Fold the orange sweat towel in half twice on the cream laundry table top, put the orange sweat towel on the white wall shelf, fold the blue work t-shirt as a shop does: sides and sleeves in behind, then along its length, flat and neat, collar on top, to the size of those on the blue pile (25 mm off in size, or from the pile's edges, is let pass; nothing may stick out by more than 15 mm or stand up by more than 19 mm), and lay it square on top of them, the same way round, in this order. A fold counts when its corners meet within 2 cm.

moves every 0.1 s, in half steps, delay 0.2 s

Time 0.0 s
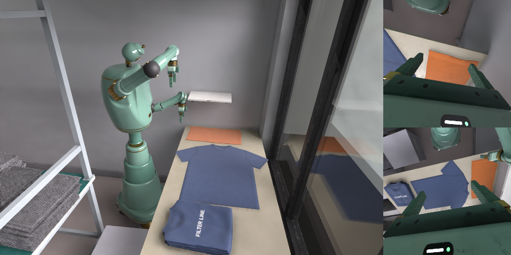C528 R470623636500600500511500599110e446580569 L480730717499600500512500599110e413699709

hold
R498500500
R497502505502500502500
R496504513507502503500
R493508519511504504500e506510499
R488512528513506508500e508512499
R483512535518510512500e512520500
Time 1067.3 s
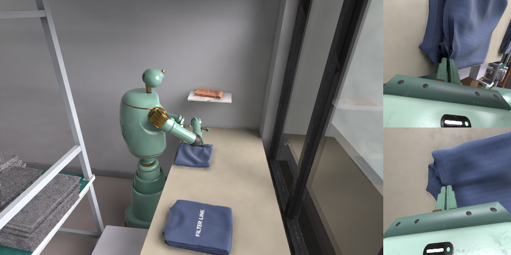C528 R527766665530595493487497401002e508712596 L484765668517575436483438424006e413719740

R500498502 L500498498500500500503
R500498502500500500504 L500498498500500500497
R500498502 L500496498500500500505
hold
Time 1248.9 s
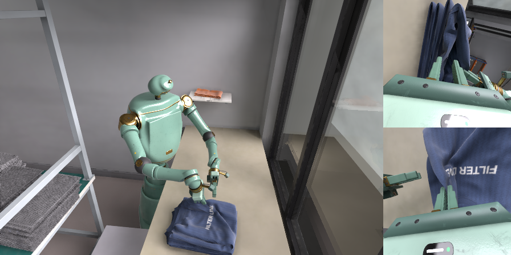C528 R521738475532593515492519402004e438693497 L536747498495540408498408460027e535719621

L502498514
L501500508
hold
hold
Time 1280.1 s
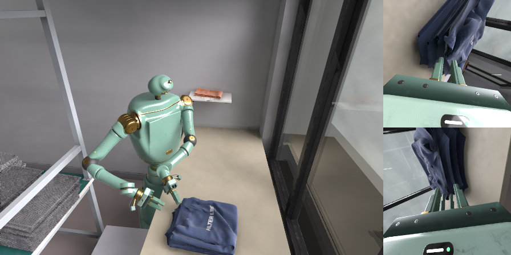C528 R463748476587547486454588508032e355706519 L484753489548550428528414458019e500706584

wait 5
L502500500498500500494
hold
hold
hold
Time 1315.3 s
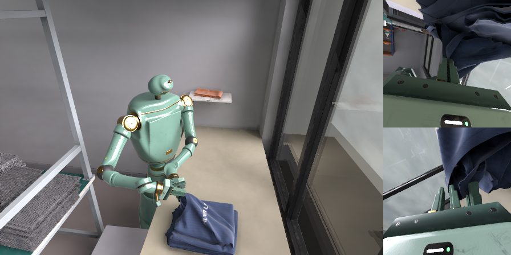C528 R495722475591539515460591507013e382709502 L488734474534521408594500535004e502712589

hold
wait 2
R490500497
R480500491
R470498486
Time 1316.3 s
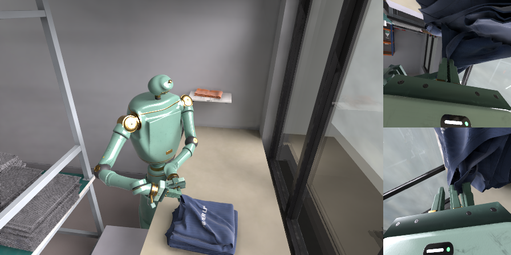C528 R486723471591539515460591507016e376707503 L488734475534521408594500535004e503713589

R460504486e475490506 L499496506
R467506493 L499496506
R471508498 L501494508
R474518502499502504500 L502490512500502500500
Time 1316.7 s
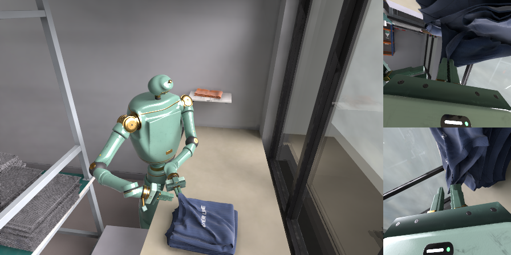C528 R477724468591539515460591508016e370705505 L488733476534522408594500535004e503713590

R477530505499504506500 L500486514500506500500
R479542507499504508500 L500482516500506500500
R483552509499504508500 L501478520500504500500
R485554510499504508500 L501476520502504502500
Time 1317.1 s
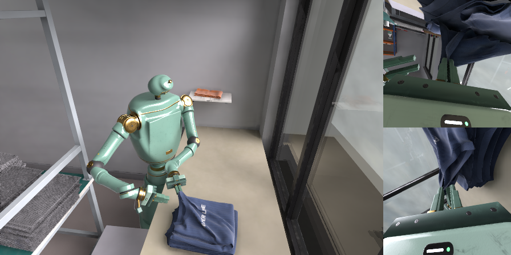C528 R472730469590543513456590508016e366705507 L489731479531522407595499532004e507715593

R490552514499506508500 L501478518502506502500e528498510
R496542515499504506500 L500482514500506500500
R502534516499502504500 L501486510500504500500
R509528519 L499488508
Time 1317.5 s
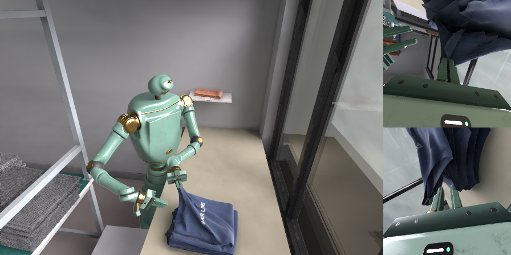C528 R470741472588547510452587509016e365707511 L489726483527523407596500528004e513715595

R518524524 L499490506500502500500
R526520528 L499492506502504500500
R533518532 L499492504
R535514533e514510500 L499494504500502500500
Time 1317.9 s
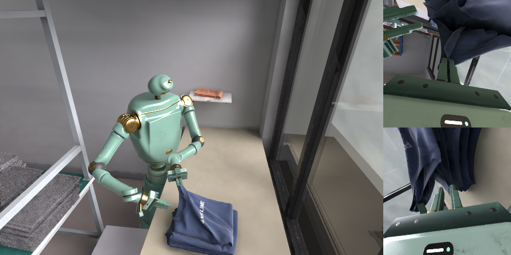C528 R473747476587548509451587508016e367711513 L489724484525524406597500526004e515715596

R533510530e514508498 L499496504500502500500
R526506523e512508498
R519502517e510508501
R511500508
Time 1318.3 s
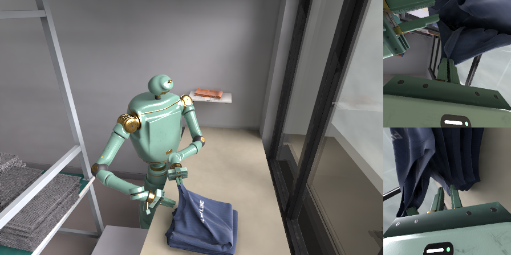C528 R480750482587548509451587509016e370713513 L489724484524524406597500525004e516715597

R503498504
hold
hold
hold
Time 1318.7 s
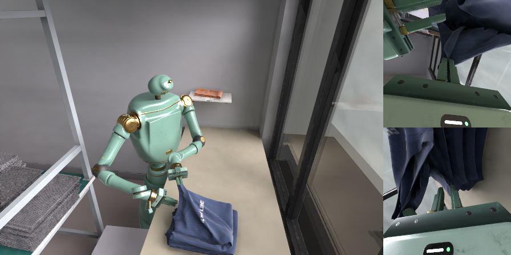C528 R482750484587548509451587509016e371714513 L489724484524524406597500525004e516715597

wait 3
R500498498504504501500
R500496498510506503503
R500494498515508504500
R499492496521512505505
R499490496525516504500
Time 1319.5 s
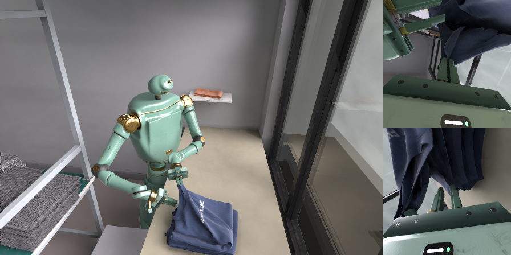C528 R482749483587549509450586515019e370713512 L489724484524524406597500525004e516715597

R499490496527518504500
R499490496529518506500
R499492496529516506505
R499494496529516506500
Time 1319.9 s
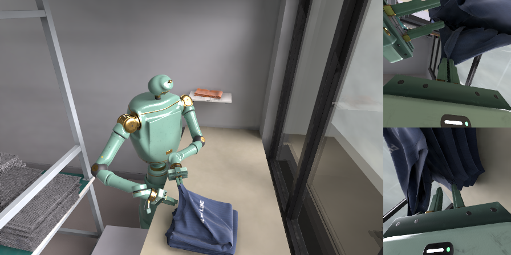C528 R481747482586550508450579536022e370710509 L489724484524524406597500525004e516715597

R500494498529518506500
R500494500529518506500
R502494500529518506505
R502496500529518506500
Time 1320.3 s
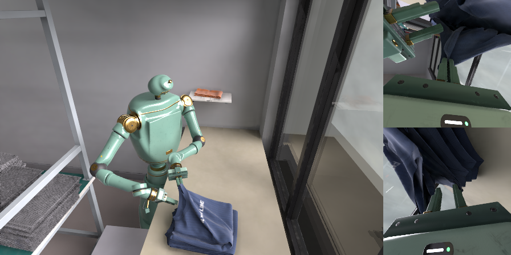C528 R481746481585553508454564562027e370708507 L489724484524524406597500525004e516715597

R502498500529518504503
R502498500529516504500
R504500501529516506503
R508502503529518506500
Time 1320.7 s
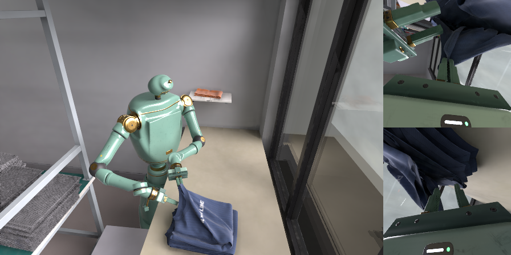C528 R482746481584554508461549578035e371706506 L489724484524524406597500525004e516715597

R510502503529518506503
R514504502529518506500
R517504504529518506503
R519504505529516506500
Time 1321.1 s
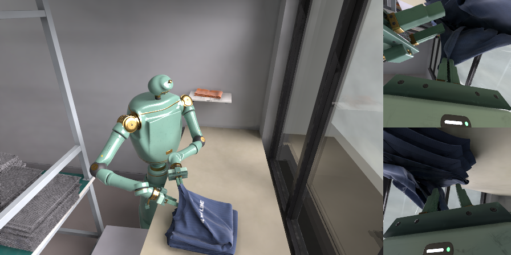C528 R484746481582556509471528591041e373706504 L489724484524524406597500525004e516715597

R521504503527516506500
R523510505523514505500
R523512505519512503500
R521516505510508503500
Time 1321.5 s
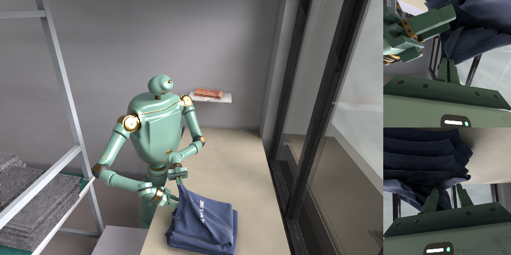C528 R488748482581557511482507598044e378708503 L489724484524524406597500525004e516715597

R521520503504502499503
R516520502500500500500
R512514502
R506506501
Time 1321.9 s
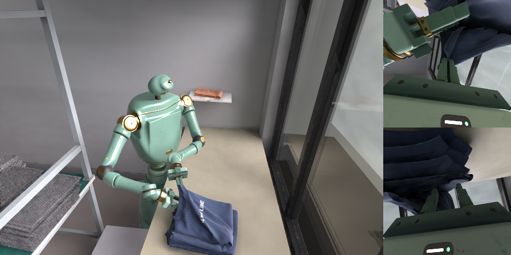C528 R493752483581557512486499599047e383711504 L489724484524524406597500525004e516715597

hold
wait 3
R500500502500500500490
hold
R500500500
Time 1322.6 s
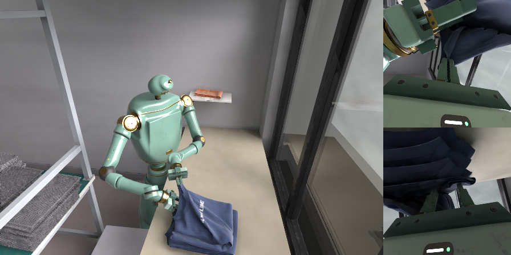C528 R494753483581558511486500599047e384711504 L489724484524524406597500525004e516715597

hold
hold
R498498500500500500490
hold
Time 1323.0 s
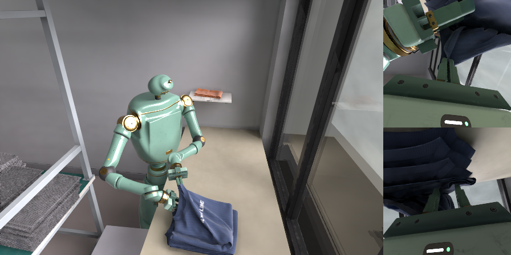C528 R494754483581558511486500599037e384712504 L489724484524524406597500525004e516715597

hold
R500498500500500500490
hold
hold
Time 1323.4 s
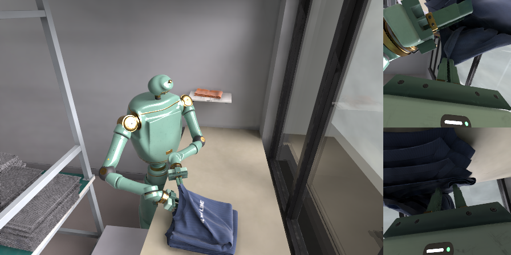C528 R494753483581558511486500599017e383711504 L489724484524524406597500525004e516715597

R500500500500500500491
hold
R500498500500500500503
R500498500500500500495
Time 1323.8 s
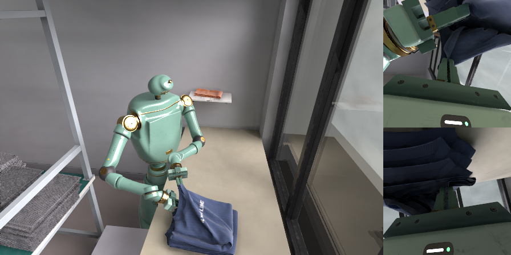C528 R494754482581558511486500599008e384711504 L489724484524524406597500525004e516715597

R498498500500500500495
hold
hold
hold
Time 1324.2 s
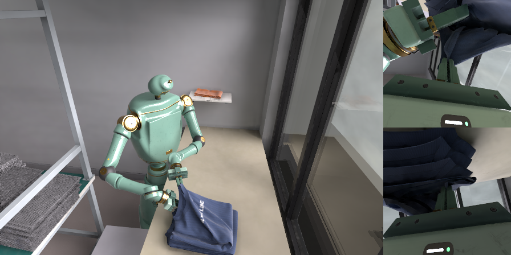C528 R494753482581558511486500599002e384711504 L489724484524524406597500525004e516715597

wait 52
R500498498
R499494494
R499490490
R498488486
R499490482
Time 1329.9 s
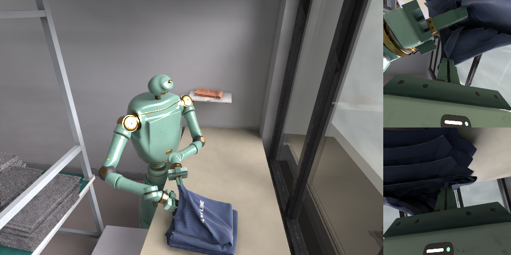C528 R494752481581558511486500599002e384711503 L489724484524524406597500525004e516715597

R499494478500504498500
R499496476500508498500
R499498476500510500500
R500498474498510500500
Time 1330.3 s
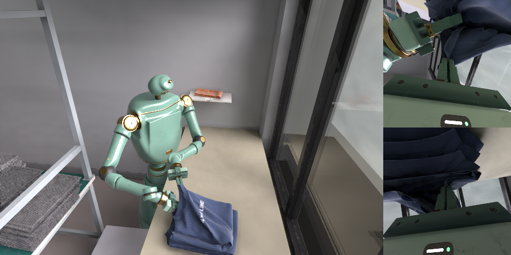C528 R494751476582557508490500600002e384710503 L489724484524524406597500525004e516715597

R500500474498510500500
R501500478500510500500
R499498480500510500500
R500498484
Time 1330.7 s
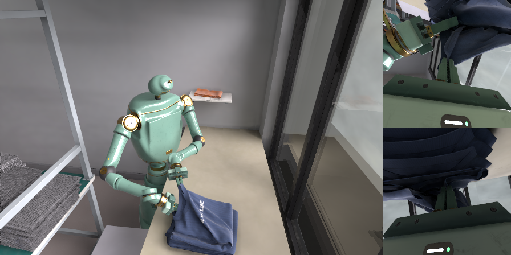C528 R494751471582557503496500600002e385710502 L489724484524524406597500525004e516715597

R500498488500504500500
hold
hold
hold
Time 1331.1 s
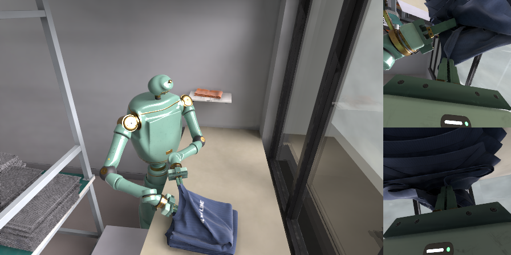C528 R494751468582557500500500600002e386710502 L489724484524524406597500525004e516715597

R498500500
hold
R499500492500502500500
R502502484500504500500
R503502479500506500500
R501504480
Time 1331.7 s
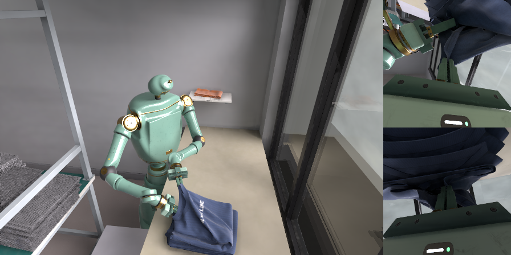C528 R494751466582557499501500600002e386710502 L489723484524524406597500525004e516715597

R499504480500504500500
R501502480500506500500
R502500486
hold
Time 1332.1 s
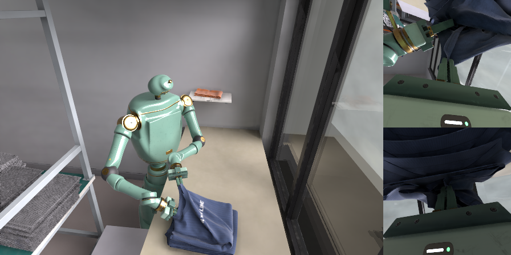C528 R494752462582557496505500600002e388710502 L489724484524524406597500525004e516715597

R498500500
R498500500
hold
R500498500500500500512
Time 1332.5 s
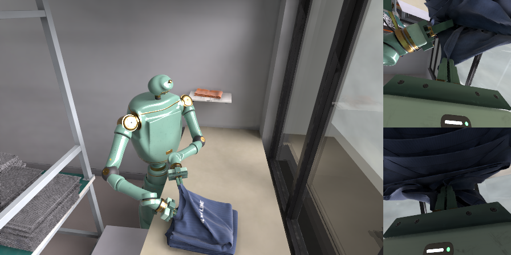C528 R494753461582557496505500600002e389711501 L489724484524524406597500525004e516715597

hold
R500498500500500500523
R500496500
hold
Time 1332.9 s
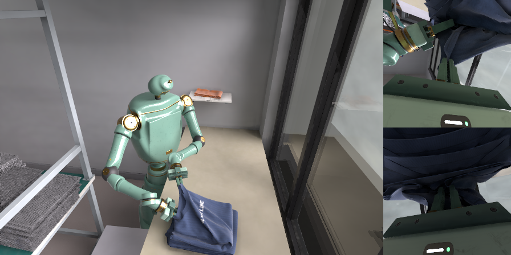C528 R494752461582557496505500600027e389710501 L489724484524524406597500525004e516715597

R498498502
hold
hold
hold
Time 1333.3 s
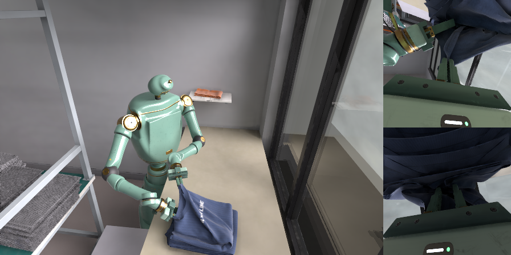C528 R494752461582557496505500600027e389710501 L489724484524524406597500525004e516715597

R488494502
R474488504500500500503
R460482506
R448480506
R445478500
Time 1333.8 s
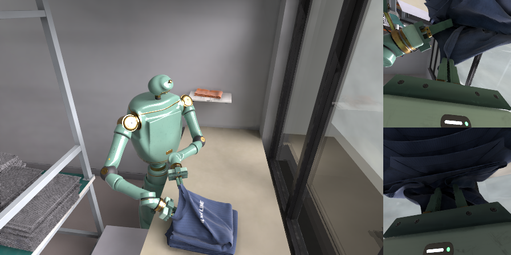C528 R489750461582557496506500600030e383708501 L489724484524524406597500525004e516715597

R449480497500500500505
R462486491500502500500
R475492483500504502505
R483494466501508504500 L500498500
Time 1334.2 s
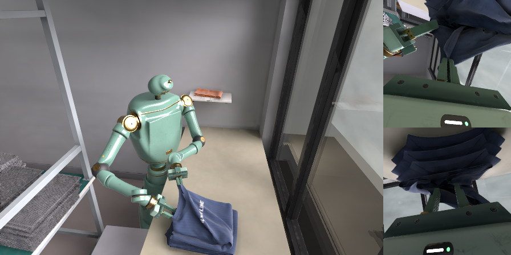C528 R479746461582558495506500600035e374703502 L489724484524524406597500525004e516715597

R485496452501512504504
R486500445501514504500
R490498445501512504500
R491500455501508504500
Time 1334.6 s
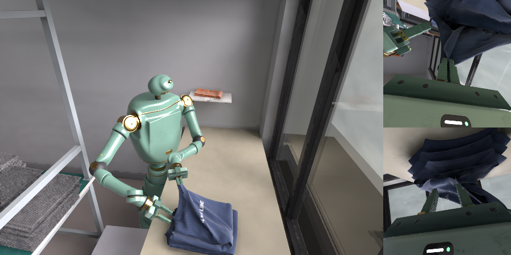C528 R476746453580560490513500599044e374702500 L489723484524524406597500525004e516715596

R493500469499506504500
R498498484498504502500
R499498494
hold
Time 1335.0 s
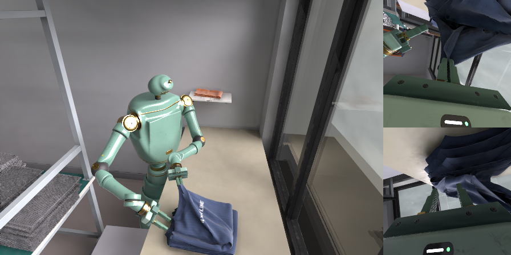C528 R474746444577562485519500598044e377701499 L489723484524524406597500525004e516715596

hold
hold
R504498512
R509498523
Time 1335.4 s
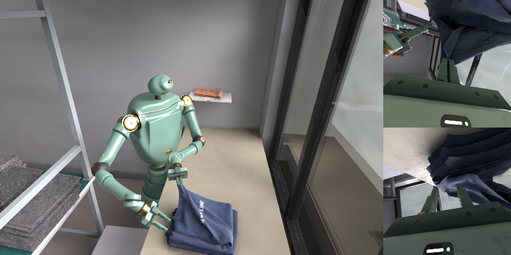C528 R474746443577562485519500598044e378701499 L489723484524524406597500525004e516715596

R515496534
R520496542
R527498545
R528498542
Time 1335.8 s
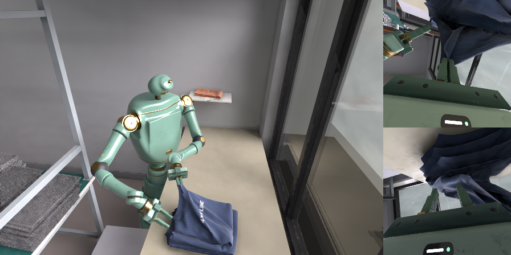C528 R477745450577562485519500598044e376701499 L489723484524524406597500525004e516715596

R530498536
R528498528
R527504516
R525514508
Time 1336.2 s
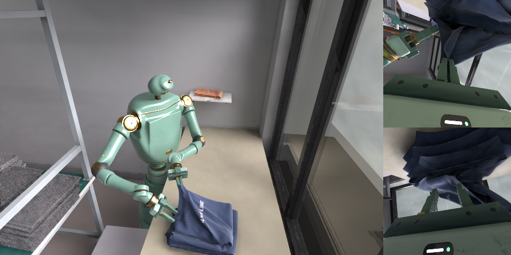C528 R484745457577562485519500598044e378703500 L489723484524524406597500525004e516715596

R523526505
R518532501
R514528500
R510520501
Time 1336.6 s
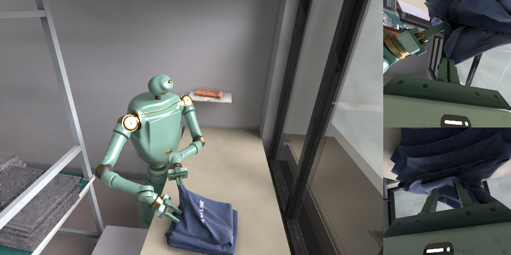C528 R489750459577562485519500598044e383707500 L489723484524524406597500525004e516715596

R504512499
R500504500
hold
hold
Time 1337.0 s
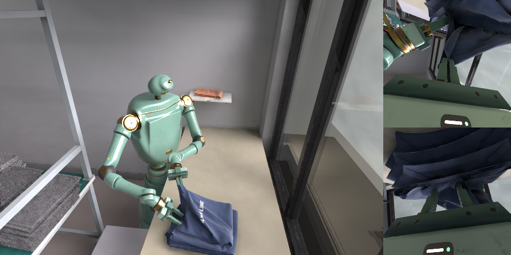C528 R490753458577562485519500598044e385709501 L489723484524524406597500525004e516715596

hold
R500498500500500500490
hold
R500500500500500500496
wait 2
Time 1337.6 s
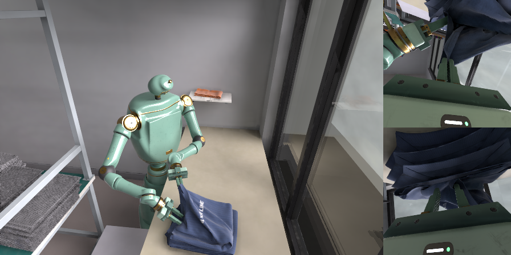C528 R490753458577562485519500598032e385709501 L489723484524524406597500525004e516715596

R500498502
R500498502500500500490
R498500500500500500490
R498500500500500500497
